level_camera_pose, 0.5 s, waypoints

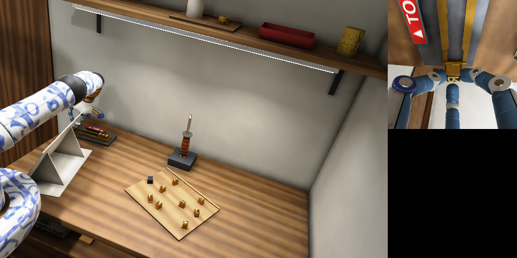R -432 734 1182, -40 91 13, -65 -17 -74, 15, tips 0 -16 147, 16 10 147, -10 6 145. Base. Camera 801, 8 50 86, 99 -17 0
R392683545460591513435483426015t500500500i500500500m500500500 B500500500

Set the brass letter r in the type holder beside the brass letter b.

R392688544463590524435494424001t500503499i496495498
